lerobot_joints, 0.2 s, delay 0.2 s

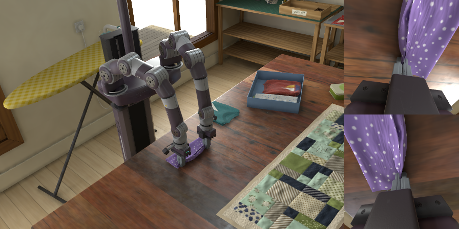R joints -13 63 25 77 1 17 -83, 451 -95 15, -3 0 -100, 99 10 -3, 4. L joints -14 56 39 71 2 16 -72, 436 95 15, -2 0 -100, -100 -10 2, 5. Torso joints 825. Base. Camera 1502 -876 1214, -67 48 -56, 63 77 -9
{"right_j1.pos": -13.5, "right_j2.pos": 62.8, "right_j3.pos": 25.4, "right_j4.pos": 76.6, "right_j5.pos": 0.7, "right_j6.pos": 16.7, "right_j7.pos": -83.1, "right_grip.pos": 4, "left_j1.pos": -13.7, "left_j2.pos": 55.5, "left_j3.pos": 38.7, "left_j4.pos": 70.6, "left_j5.pos": 1.6, "left_j6.pos": 16.3, "left_j7.pos": -72.3, "left_grip.pos": 5, "t1.pos": 824.5, "forward.pos": 0.0, "left.pos": 0.0, "turn_left.pos": 0.0}

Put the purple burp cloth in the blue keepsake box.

{"right_j1.pos": -13.7, "right_j2.pos": 56.5, "right_j3.pos": 27.4, "right_j4.pos": 82.4, "right_j5.pos": -0.1, "right_j6.pos": 14.0, "right_j7.pos": -81.1, "right_grip.pos": 6, "left_j1.pos": -14.3, "left_j2.pos": 49.2, "left_j3.pos": 40.9, "left_j4.pos": 76.2, "left_j5.pos": 2.1, "left_j6.pos": 14.2, "left_j7.pos": -73.1, "left_grip.pos": 7, "t1.pos": 824.3, "forward.pos": -0.2, "left.pos": 0.0, "turn_left.pos": 0.0}
